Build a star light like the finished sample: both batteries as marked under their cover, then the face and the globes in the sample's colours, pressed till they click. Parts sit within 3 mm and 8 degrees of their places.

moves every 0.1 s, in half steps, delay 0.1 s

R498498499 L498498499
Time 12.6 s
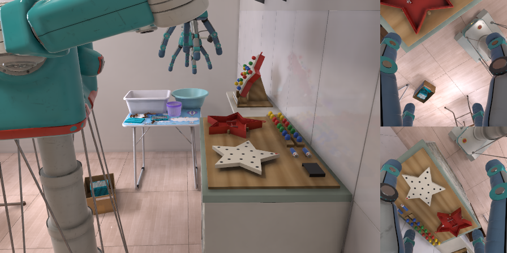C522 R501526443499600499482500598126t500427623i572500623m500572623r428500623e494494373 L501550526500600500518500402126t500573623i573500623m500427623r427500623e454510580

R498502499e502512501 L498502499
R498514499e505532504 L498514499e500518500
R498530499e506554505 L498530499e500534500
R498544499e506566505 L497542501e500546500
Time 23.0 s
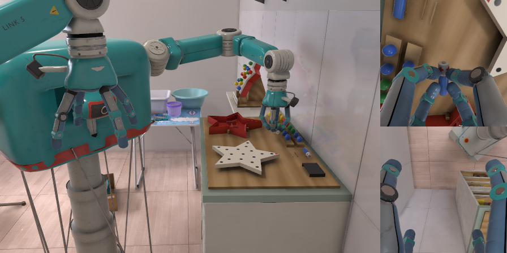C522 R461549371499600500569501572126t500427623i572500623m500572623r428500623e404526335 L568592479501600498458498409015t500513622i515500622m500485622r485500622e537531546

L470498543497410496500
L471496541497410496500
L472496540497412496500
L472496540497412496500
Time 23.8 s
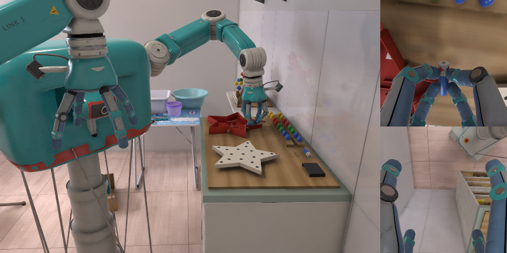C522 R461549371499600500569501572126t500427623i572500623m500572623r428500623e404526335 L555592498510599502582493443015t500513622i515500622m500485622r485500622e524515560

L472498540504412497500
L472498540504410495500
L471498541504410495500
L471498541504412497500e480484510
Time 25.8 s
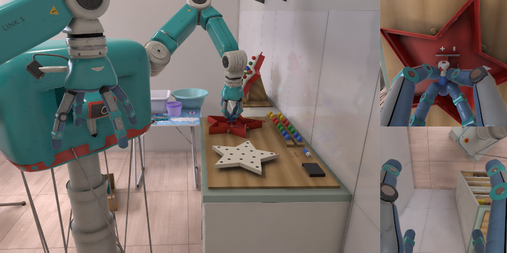C522 R461549371499600500569501572126t500427623i572500623m500572623r428500623e404526335 L539596523500599517572488568015t500513622i515500622m500485622r485500622e509500564

L496510503501498498500
L495520502501496498500
L496520500
L497514501
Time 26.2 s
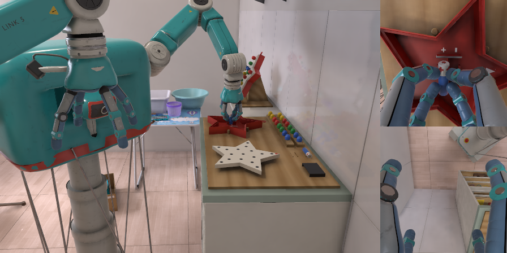C522 R461549371499600500569501572126t500427623i572500623m500572623r428500623e404526335 L538598523500598518571487569015t500513622i515500622m500485622r485500622e510501564

L500510500
L499508497
L498508499493500501500
L499508502484500501500
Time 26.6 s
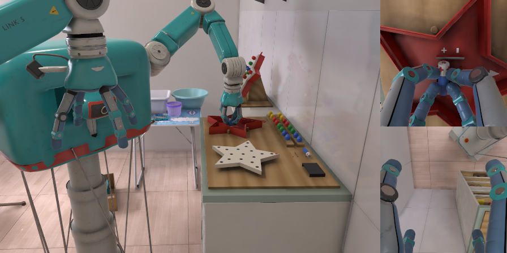C522 R461549371499600500569501572126t500427623i572500623m500572623r428500623e404526335 L538601522500599517571488569015t500513622i515500622m500485622r485500622e512503564

L500504504480500499500
L498502504480500499500
L498502504485500499500
L501500503491500500500
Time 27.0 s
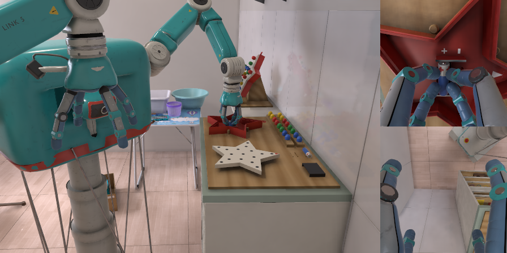C522 R461549371499600500569501572126t500427623i572500623m500572623r428500623e404526335 L538603523500600505571497570015t500513622i515500622m500485622r485500622e508500564

L499498502496500500500
L499498502
hold
hold
Lt500495497i489500494m500511494r510500494
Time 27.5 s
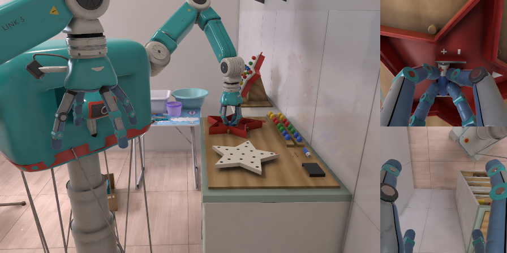C522 R461549371499600500569501572126t500427623i572500623m500572623r428500623e404526335 L538603523500600500571500570015t500513622i515500622m500485622r485500622e507499565

Lt500503500i498500498m500502498r501500498
L498496499t500511501i509500500m500492500r491500500
L498494499t500514501i513500501m500488501r487500501
L499486502i513500502m500487502r488500502
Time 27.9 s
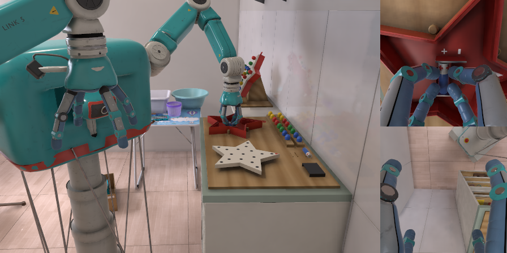C522 R461549371499600500569501572126t500427623i572500623m500572623r428500623e404526335 L538603523500600501571500570024t500520622i518500621m500482622r481500621e507499565

L501476498t500505501i507500501m500493501
L511462486r497500501
L526454470
L545464449501500498500
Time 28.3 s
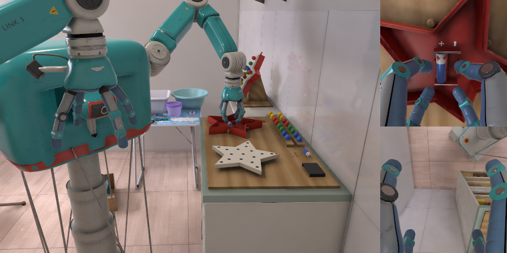C522 R461549371499600500569501572126t500427623i572500623m500572623r428500623e404526335 L540597521500600501571499570041t500528623i528500623m500473623r472500623e505498565

L560480427500500496500
L569490418499500493500
L569496418499502493500
L569498418500502491500
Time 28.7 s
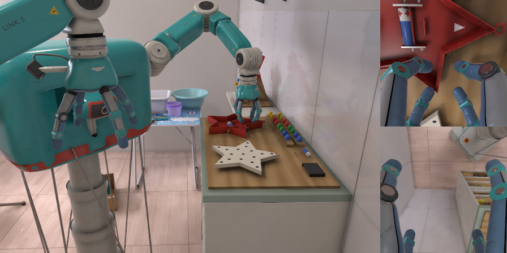C522 R461549371499600500569501572126t500427623i572500623m500572623r428500623e404526335 L551593507503600500571498570041t500528623i528500623m500472623r472500623e516507563

L567498417500500491500
L567498417500500491500
L569498418498502490500e559566438
L569498418498502490500e554552426
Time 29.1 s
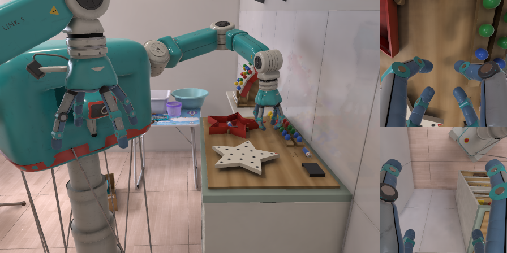C522 R461549371499600500569501572126t500427623i572500623m500572623r428500623e404526335 L568593487509600500572493570041t500528623i528500623m500472623r472500623e532525554

L567498417500500491500
L565502422499500493500
L559506429498500495500
L547514445500500496500
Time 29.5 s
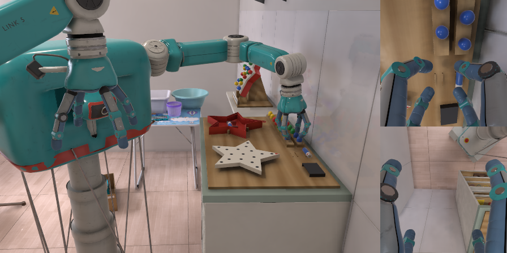C522 R461550370499600500569501572126t500427623i572500623m500572623r428500623e404526335 L582594470514599500571490569041t500528623i528500623m500472623r472500623e542536537

L534518459
L519518476
L507516490
hold
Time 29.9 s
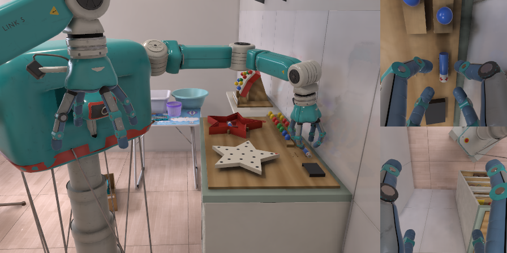C522 R461550370499600500569501572126t500427623i572500623m500572623r428500623e404526335 L589598461515599500571489569041t500528623i528500623m500472623r472500623e546541526

L499500502
hold
hold
L501504503t500498499i498500499m500502499r503500499
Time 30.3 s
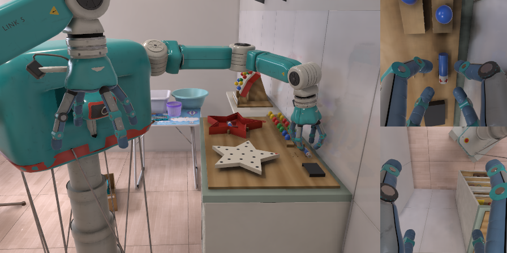C522 R461549370499600500569501572126t500427623i572500623m500572623r428500623e404526335 L589599461515599500571489569041t500528623i528500623m500472623r472500623e546542525

L505510504t500494498i493500498m500508498r508500498
L504518502498498499500t500499500i499500500m500501500r502500500
L501522503t500496499i495500499m500506498r506500498
L499520502t500500501i500500501m500499501r499500501
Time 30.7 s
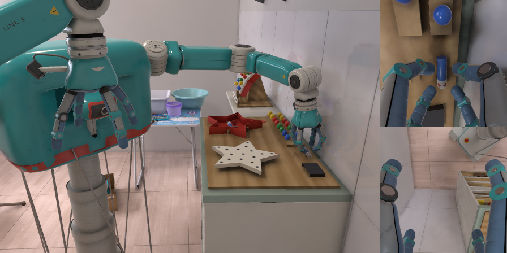C522 R461550370499600500569501572126t500427623i572500623m500572623r428500623e404526335 L590602462516599499571489570034t500524622i524500622m500476622r476500622e546543525

L499510502t500498499i497500499m500503499r504500499
Lt500502501i502500501m500498501r498500501
Lt500501501i501500501
Lm500498501
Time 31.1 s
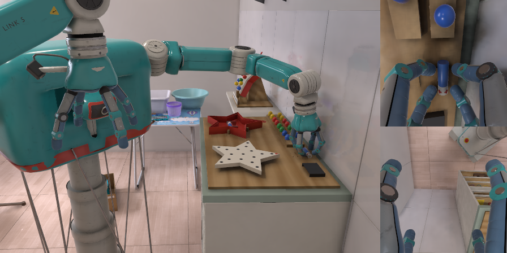C522 R461550370499600500569501572126t500427623i572500623m500572623r428500623e404526335 L590605462516599499571489570033t500524623i523500622m500477622r478500622e546544525

hold
hold
hold
hold
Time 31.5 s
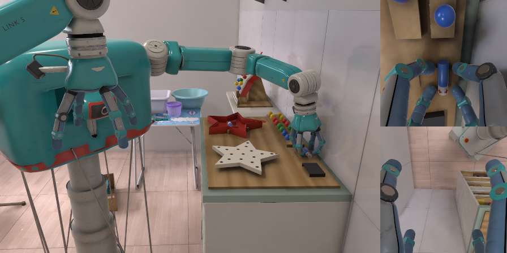C522 R461550370499600500569501572126t500427623i572500623m500572623r428500623e404526335 L590605462516599499571489570035t500524623i524500623m500476623r476500623e546544525

hold
hold
Lt500491500i492500500m500508500r508500500
Lt500487500i488500500m500511500r511500500
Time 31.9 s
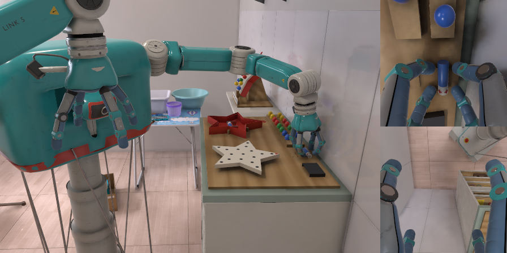C522 R461549371499600500569501572126t500427623i572500623m500572623r428500623e404526335 L590605462516599499571489570035t500524623i524500623m500476623r476500623e546544525

Lt500488500i488500500m500512500r512500500
Li494500500m500505500r505500500
Lt500497498i496500498m500504498
Lt500493496i490500495m500510495r506500497
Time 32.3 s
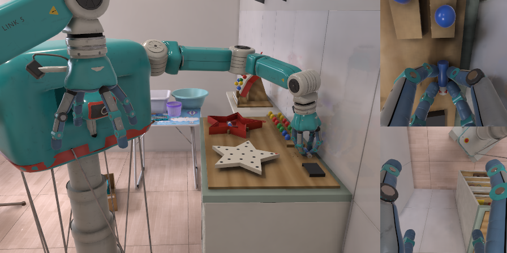C522 R461549371499600500569501572126t500427623i572500623m500572623r428500623e404526335 L590604462516599499571489570018t500514625i517500625m500482625r485500624e546544525

Lt500489494i484500491m500515492r512500493
Lt500488494i481500490m500518491r514500492
L498494499i481500490m500515492
L497484501t500491495i484500491m500516491
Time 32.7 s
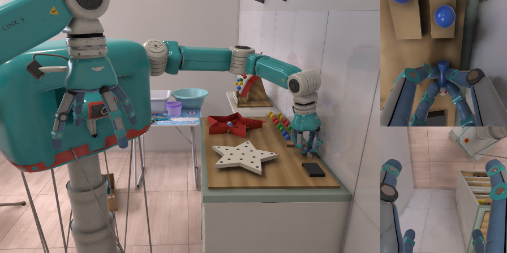C522 R461549371499600500569501572126t500427623i572500623m500572623r428500623e404526335 L590604462516599499571489570014t500512623i515500624m500484623r487500623e546544525

L495466506
L488446516500500500500
L472444535
L452456561499500502500
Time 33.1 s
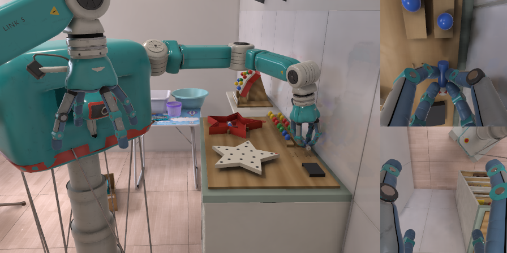C522 R461550370499600500569501572126t500427623i572500623m500572623r428500623e404526335 L588596464516599499571489570014t500512623i515500624m500484623r487500623e545541527

L439474579497500505500
L434486586495502511500
L434494586494502517500
L436496586492502521500
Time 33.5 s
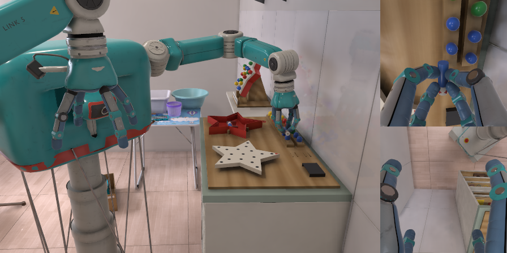C522 R461549371499600500569501572126t500427623i572500623m500572623r428500623e404526335 L577592478512599497571493570014t500512623i515500624m500484623r487500623e538532545

L436496586491502522500
L434496586491502522500
L434496586491502522500
L436498585489502523500
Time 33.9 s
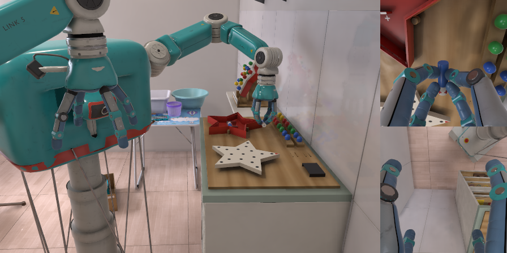C522 R461549371499600500569501572126t500427623i572500623m500572623r428500623e405526335 L563592496497600491572508569014t500512623i515500623m500484623r487500623e525518559

L437500583489502522500
L440502578491502518500
L448504566496502513500
L460510554e469476509
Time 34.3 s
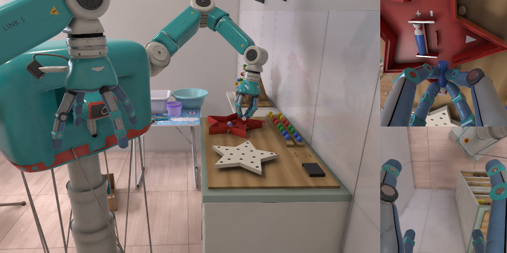C522 R461549371499600500569501572126t500427623i572500623m500572623r428500623e405526335 L549593514482597484571524566014t500512623i515500623m500484623r487500623e512503563

L473514538
L484514519499500502500
L491510509
L496504503
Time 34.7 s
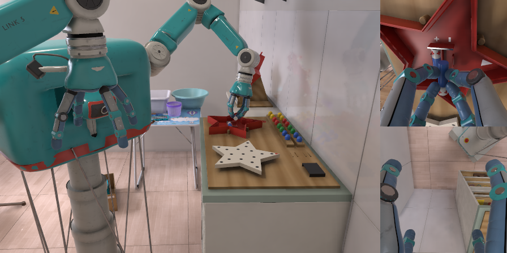C522 R461549371499600500569501572126t500427623i572500623m500572623r428500623e404526335 L543596522479596483570527566014t500512623i515500623m500484623r487500623e508499564

hold
L500498500
hold
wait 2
L500498500
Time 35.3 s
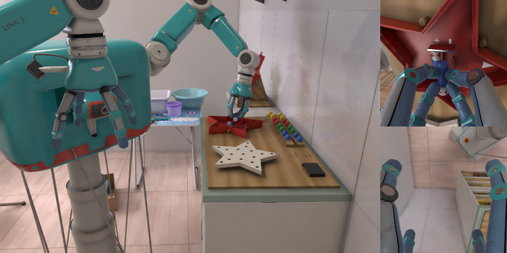C522 R461549371499600500569501572126t500427623i572500623m500572623r428500623e404526335 L543597522479596484570527566014t500512623i515500623m500484623r487500623e508500564

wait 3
L500504504498500499500
L502512505
L500514504498502499500
L499512502
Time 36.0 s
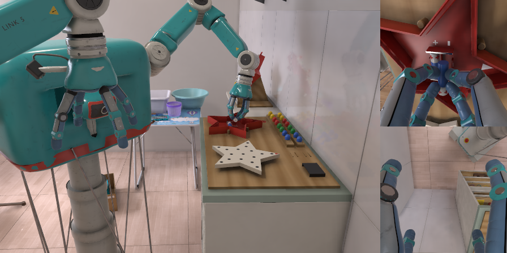C522 R461549371499600500569501572126t500427623i572500623m500572623r428500623e404526335 L543598523479596483570527566014t500512623i515500623m500484623r487500623e509500564

L498510504
L500508504
L500508504506500501500
L500506500515500501500
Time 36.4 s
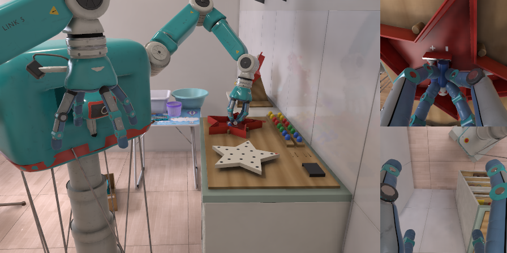C522 R461549371499600500569501572126t500427623i572500623m500572623r428500623e404526335 L543601523479596483571527565014t500512623i515500623m500484623r487500623e510501564

L499504497521500499500
L499502497521500499500
L499500497514500498500
L499500497509500500500
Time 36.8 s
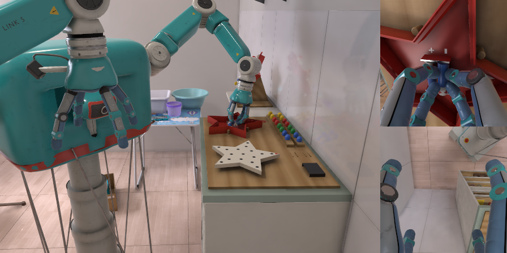C522 R461549371499600500569501572126t500427623i572500623m500572623r428500623e404526335 L543602523479598495571519568014t500512623i515500623m500484623r486500623e513503563

hold
hold
hold
L499496502i485500492m500515492
L499494502t500500498i495500496m500505496r503500497
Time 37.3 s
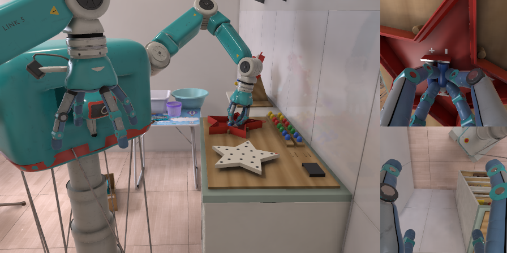C522 R461549371499600500569501572126t500427623i572500623m500572623r428500623e404526335 L543603523479598499571516569014t500512623i515500623m500484623r486500623e514505563

Lt500518501i514500500m500486500r484500500
Lt500527501i527500500m500473500r471500500
L500486500t500527501i528500501m500472501r471500501
L502474496t500517499
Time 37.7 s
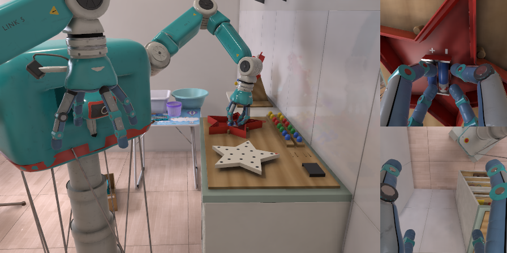C522 R461549371499600500569501572126t500427623i572500623m500572623r428500623e404526335 L543602523479598499571516569039t500527624i525500623m500474623r475500623e514504563

L511462477t500511500m500492500r484500500
L522458455501498498500t500509500m500497500r494500500
L533468427500490496500t500503500r496500500
L541482407500482496500t500499500r501500500
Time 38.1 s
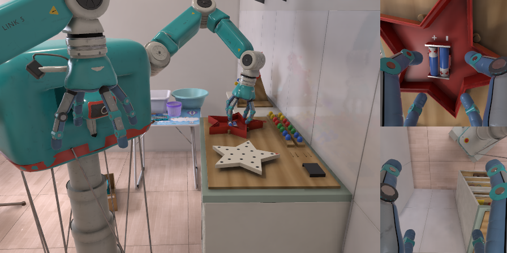C522 R461549371499600500569501572126t500427623i572500623m500572623r428500623e404526335 L546595518479598499570515569075t500545623i544500623m500456623r455500623e514504563

L545492399499474493500r501500500
L546498398500470491500
L546498398501468489500
L546498398502466487500e561572443
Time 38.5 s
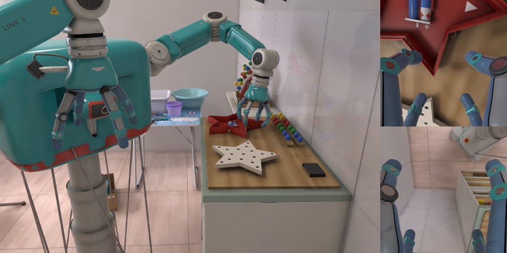C522 R461549371499600500569501572126t500427623i572500623m500572623r428500623e404526335 L555593497485599496558512581075t500545623i544500623m500456623r455500623e526519559

L546498398502464487500
L544498397501464489500
L544498397503466490500
L546498398505466489500
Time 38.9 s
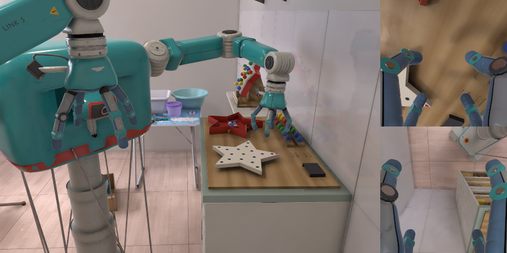C522 R461549370499600500569501572126t500427623i572500623m500572623r428500623e404526335 L565593475493600495536507593075t500544623i544500623m500456623r455500623e539534544

L546498398505466489500
L546498398505468489500
L544500401504472491500
L540506408503480495500
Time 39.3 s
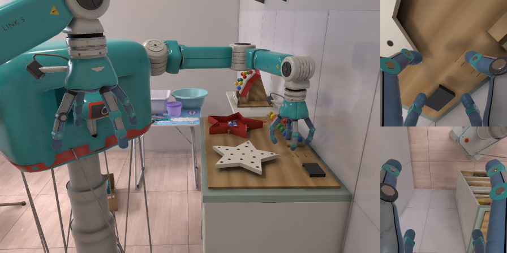C522 R461549370499600500569501572126t500427623i572500623m500572623r428500623e404526335 L575593452501600498513502599075t500544623i544500623m500456623r455500623e547542521

L531514426500488496500
L524520447
L514520471
L504516487
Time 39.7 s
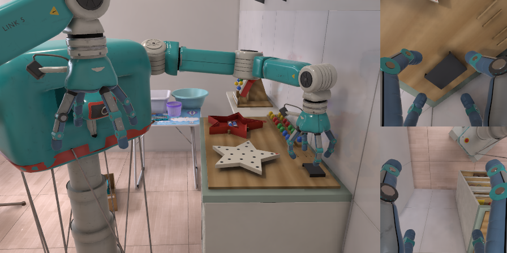C522 R461550370499600500569501572126t500427623i572500623m500572623r428500623e404526335 L582596436504600500502500600075t500544623i544500623m500456623r455500623e547545501

hold
L499500502
L499498502
hold
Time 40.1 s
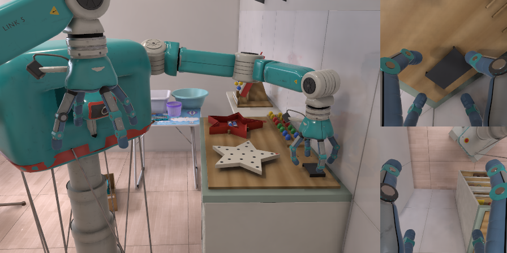C522 R461549371499600500569501572126t500427623i572500623m500572623r428500623e404526335 L583599434505600500502500600075t500544623i544500623m500456623r455500623e547546499

L499498502
L499504506
L502510510
L503520508
L500526504500498500500
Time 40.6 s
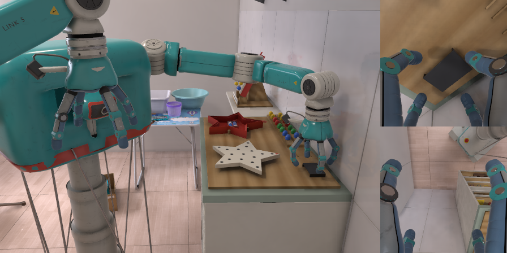C522 R461550370499600500569501572126t500427623i572500623m500572623r428500623e404526335 L584601435505600500503500600075t500544623i544500623m500456623r455500623e547547500

L498522504
L499510502
L499502502
hold
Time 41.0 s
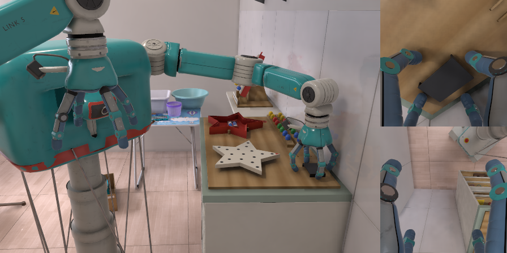C522 R461549370499600500569501572126t500427623i572500623m500572623r428500623e404526335 L584605435504600500502500600075t500544623i544500623m500456623r455500623e547549500

hold
Lt500492500i492500500m500508500r508500500
Lt500488500i488500500m500512500r512500500
Lt500494500i494500500m500505500r505500500
Lt500495499i492500499m500507499r507500499
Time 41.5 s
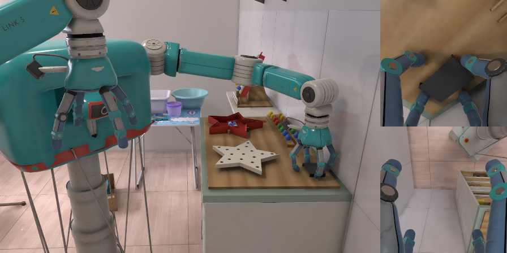C522 R461549371499600500569501572126t500427623i572500623m500572623r428500623e404526335 L584605436504600500502500600060t500536624i538500623m500463624r463500623e546549500

Lt500493498i490500498m500512497r510500498
Lt500490497i488500498m500515496r513500497
L497494501t500491498i490500498
L497482501t500489497i492500498m500516496r509500497
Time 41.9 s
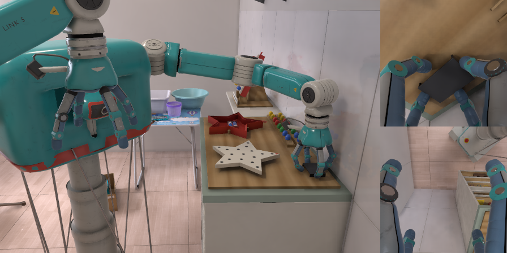C522 R461550370499600500569501572126t500427623i572500623m500572623r428500623e404526335 L584605436504600500502500600058t500535623i528500621m500464623r470500622e546549500

L495464506r508500498
L491446518
L479444543500502500500
L465456572500506500500
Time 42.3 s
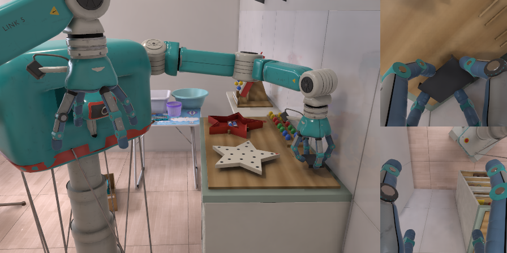C522 R461550370499600500569501572126t500427623i572500623m500572623r428500623e404526335 L583597438505600499502500600058t500535623i523500620m500464623r470500622e547546502

L456476590500524500500
L455488592500552500500
L458494582502572501500
L464496569501582503500
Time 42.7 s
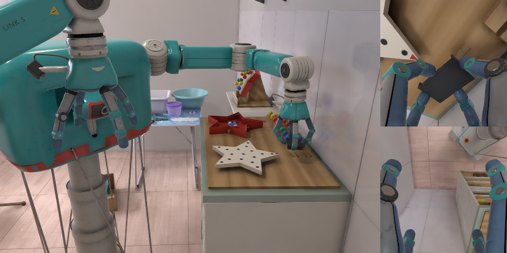C522 R461549371499600500569501572126t500427623i572500623m500572623r428500623e404526335 L575593454505600499521500598058t500535623i523500620m500464623r470500622e546541523

L470498561501584503500
L473498560500584500500
L471496559500586500500
L469496558500586500500
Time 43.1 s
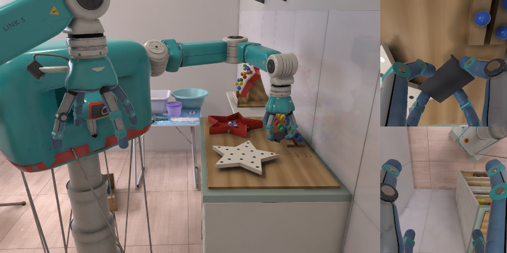C522 R461550370499600500569501572126t500427623i572500623m500572623r428500623e404526335 L568593469503600496579500562058t500535623i523500620m500464623r470500622e542536538

L470498557499586502500
L471498559501586503500
L473496560502586501500
L471496559500586500500
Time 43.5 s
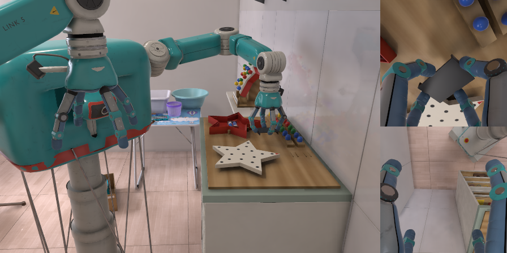C522 R461549371499600500569501572126t500427623i572500623m500572623r428500623e404526335 L562593480500600495599500511058t500535623i523500620m500464623r470500622e535530550

L472498558499586502500
L472498558499584502500
L472496558500584500500
L469496558500586500500
